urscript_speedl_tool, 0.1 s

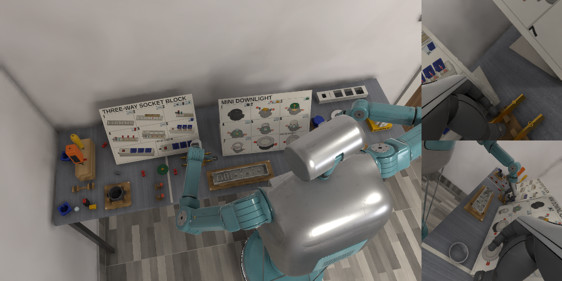R 441 1345 765, -1 100 0, -100 -1 -1, 25, tips 15 19 124, 15 75 126, 6 44 74. L -123 1477 765, 0 100 0, 17 0 -99, 8, tips 15 -30 125, 15 -63 125, 6 -44 74. Base. Camera 1498, -4 87 49, 100 4 0

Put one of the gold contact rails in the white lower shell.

speedl(in_tool([0.000, 0.000, 0.000, 0.00, 0.00, 0.00]), a=5) # right
rq_move(187) # right
set_thumb([0.000, 0.000, 0.000]) # right
set_index([0.000, 0.000, 0.000]) # right
set_middle([0.000, 0.000, 0.000]) # right
speedl(in_tool([0.000, 0.000, 0.000, 0.00, 0.00, 0.00]), a=5) # left
rq_move(252) # left
set_thumb([0.000, -0.020, 0.000]) # left
set_index([0.000, 0.020, 0.000]) # left
set_middle([0.000, 0.000, 0.000]) # left
set_base([0.000, 0.000, 0.00])
